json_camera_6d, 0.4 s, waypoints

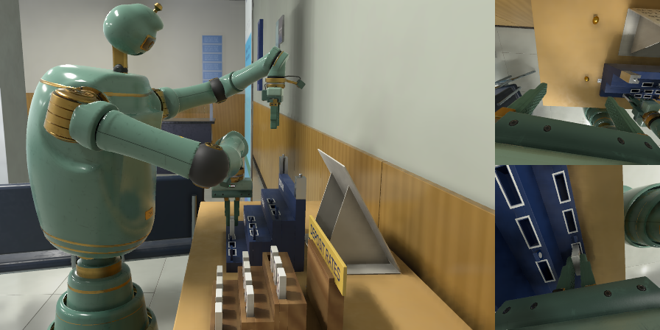R -43 158 1252, 0 98 17, -100 1 -5, 11. L 93 -139 1503, -1 99 17, -13 17 -98, 110. Base. Camera 441, 1 -99 -17
{"right": {"position": [-0.043, 0.158, 1.252], "rotation": [0.053, 0.174, -0.983, -0.999, 0.007, -0.052], "gripper": 0.011}, "left": {"position": [0.093, -0.139, 1.503], "rotation": [0.992, 0.029, -0.126, -0.129, 0.168, -0.977], "gripper": 0.110}, "base": [0.000, 0.000, 0.000]}

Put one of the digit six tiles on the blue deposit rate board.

{"right": {"position": [-0.043, 0.169, 1.254], "rotation": [0.052, 0.174, -0.983, -0.999, 0.005, -0.052], "gripper": 0.000}, "left": {"position": [0.093, -0.139, 1.503], "rotation": [0.992, 0.029, -0.127, -0.130, 0.168, -0.977], "gripper": 0.110}, "base": [0.000, 0.000, 0.000]}
